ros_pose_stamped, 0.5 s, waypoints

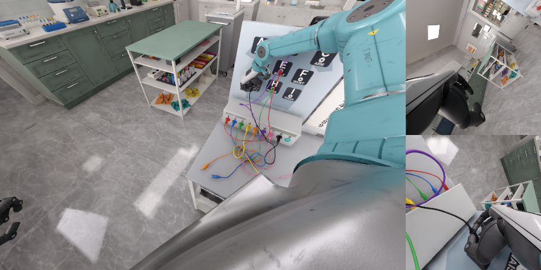R 492 -597 182, -19 -49 -85, 80 42 -43, 2, tips 18 35 106, 19 58 107, 7 46 62. L 429 338 182, 55 -6 -83, -71 50 -50, 13, tips 18 -27 107, 17 -67 108, 7 -43 74. Base. Head -33 52. Camera 117 -41 598, 51 -34 -79, -55 -84 0
right_pose: {position: {x: 0.4918, y: -0.5970, z: 0.1824}, orientation: {x: 0.465, y: 0.841, z: -0.273, w: 0.037}}
right_gripper: {position: 0.0022}
right_thumb: {thumb_x: 0.0177, thumb_y: 0.0348, thumb_z: 0.1057}
right_index: {index_x: 0.0192, index_y: 0.0582, index_z: 0.1071}
right_middle: {middle_x: 0.0066, middle_y: 0.0457, middle_z: 0.0625}
left_pose: {position: {x: 0.4287, y: 0.3379, z: 0.1820}, orientation: {x: -0.470, y: 0.834, z: -0.168, w: 0.234}}
left_gripper: {position: 0.0126}
left_thumb: {thumb_x: 0.0179, thumb_y: -0.0274, thumb_z: 0.1067}
left_index: {index_x: 0.0172, index_y: -0.0668, index_z: 0.1078}
left_middle: {middle_x: 0.0067, middle_y: -0.0432, middle_z: 0.0736}
base: {forward: 0.0000, left: 0.0000, turn_left: 0.000}
head: {pan: -0.581, tilt: 0.908}

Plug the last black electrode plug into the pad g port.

right_pose: {position: {x: 0.4941, y: -0.5992, z: 0.1789}, orientation: {x: 0.465, y: 0.841, z: -0.273, w: 0.037}}
right_gripper: {position: 0.0010}
right_thumb: {thumb_x: 0.0187, thumb_y: 0.0418, thumb_z: 0.1027}
right_index: {index_x: 0.0204, index_y: 0.0502, index_z: 0.1020}
right_middle: {middle_x: 0.0067, middle_y: 0.0447, middle_z: 0.0624}
left_pose: {position: {x: 0.4288, y: 0.3382, z: 0.1821}, orientation: {x: -0.470, y: 0.834, z: -0.168, w: 0.234}}
left_gripper: {position: 0.0125}
left_thumb: {thumb_x: 0.0178, thumb_y: -0.0275, thumb_z: 0.1067}
left_index: {index_x: 0.0170, index_y: -0.0666, index_z: 0.1078}
left_middle: {middle_x: 0.0067, middle_y: -0.0432, middle_z: 0.0737}
base: {forward: -0.0001, left: -0.0001, turn_left: 0.000}
head: {pan: -0.579, tilt: 0.908}
